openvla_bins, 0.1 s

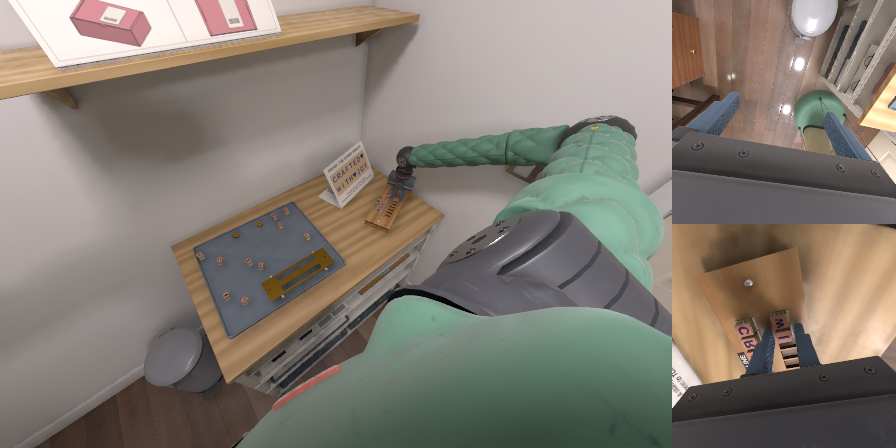R 282 -125 1072, 0 65 76, 88 37 -31, 27. L -686 344 359, 0 65 76, 78 -47 41, 110. Base. Head -38 49. Camera 783, 0 -65 -76

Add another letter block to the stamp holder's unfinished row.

126 125 122 128 127 127 62 128 128 128 128 128 128 255 128 128 128 128 128
